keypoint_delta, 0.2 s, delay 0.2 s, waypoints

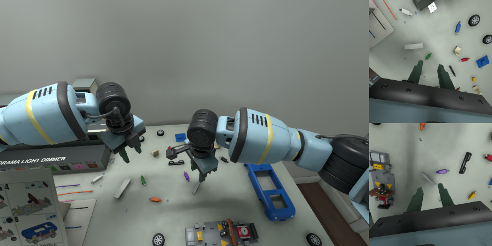R 45 489 295, 0 100 1, -48 -1 88, 38. L -170 432 328, 0 100 1, 63 -1 78, 38. Base. Head 0 42. Camera 574, 0 67 74, 100 0 0

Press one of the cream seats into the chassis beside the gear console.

R499500500501500499501500499 L499500500501500499501500499 B523562445
